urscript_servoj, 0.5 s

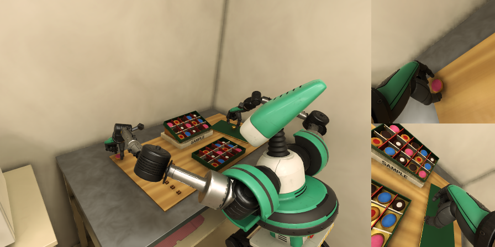R joints 141 80 -101 121 80 -76 42, 533 -299 121, 0 0 -100, 100 0 0, 29, tips 15 16 125, 15 77 125, 6 43 74, -10 40 66, -21 39 59. L joints -47 139 52 63 102 -45 24, 756 327 32, 0 -1 -100, -100 -5 0, 31, tips 15 -15 125, 15 -78 125, 6 -43 75, -10 -40 66, -21 -39 60. Torso joints 99. Base. Camera -135 685 689, 66 -60 -45, -65 -76 6
servoj([2.4640, 1.4035, -1.7711, 2.1126, 1.4012, -1.3281, 0.7300]) # right
rq_move(177) # right
set_thumb([0.015, 0.016, 0.125]) # right
set_index([0.015, 0.077, 0.125]) # right
set_middle([0.006, 0.043, 0.074]) # right
set_ring([-0.010, 0.040, 0.066]) # right
set_little([-0.021, 0.039, 0.059]) # right
servoj([-0.8144, 2.4346, 0.9158, 1.1013, 1.7793, -0.7906, 0.4213]) # left
rq_move(173) # left
set_thumb([0.015, -0.015, 0.125]) # left
set_index([0.015, -0.078, 0.125]) # left
set_middle([0.006, -0.043, 0.075]) # left
set_ring([-0.010, -0.040, 0.066]) # left
set_little([-0.021, -0.039, 0.060]) # left
set_torso([0.099])
set_base([0.000, 0.000, 0.0000])

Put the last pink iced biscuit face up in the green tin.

servoj([2.4636, 1.4011, -1.7713, 2.1107, 1.4010, -1.3278, 0.7303]) # right
rq_move(176) # right
set_thumb([0.016, 0.016, 0.125]) # right
set_index([0.015, 0.076, 0.125]) # right
set_ring([-0.010, 0.040, 0.065]) # right
set_little([-0.021, 0.039, 0.060]) # right
servoj([-0.8294, 2.4306, 0.9071, 1.1112, 1.7664, -0.7619, 0.4352]) # left
rq_move(175) # left
set_thumb([0.015, -0.017, 0.124]) # left
set_index([0.015, -0.077, 0.125]) # left
set_middle([0.006, -0.044, 0.075]) # left
set_base([0.000, 0.000, -0.0002])
